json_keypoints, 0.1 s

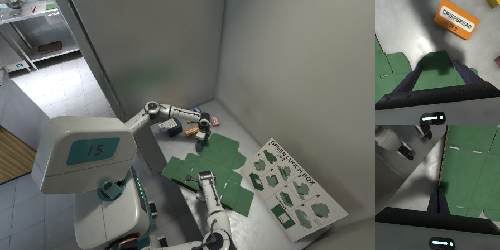R 427 -71 55, 4 3 -100, 78 62 5, 2. L 578 249 14, -2 -2 -100, 78 62 -3, 109. Base. Camera 252 -331 1066, 22 58 -78, 91 -41 -4
{"right": {"points": [422.5, -74.4, 174.6, 418.5, -78.3, 54.2, 435.9, -64.4, 55.2]}, "left": {"points": [581.4, 251.2, 134.0, 628.9, 289.1, 12.0, 528.0, 208.5, 16.2]}, "base": [0.0, 0.0, 0.000]}

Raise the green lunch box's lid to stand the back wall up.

{"right": {"points": [422.7, -75.3, 161.6, 417.8, -79.3, 41.4, 433.7, -66.8, 42.0]}, "left": {"points": [575.5, 245.5, 134.0, 621.8, 282.7, 11.4, 521.0, 202.4, 16.8]}}
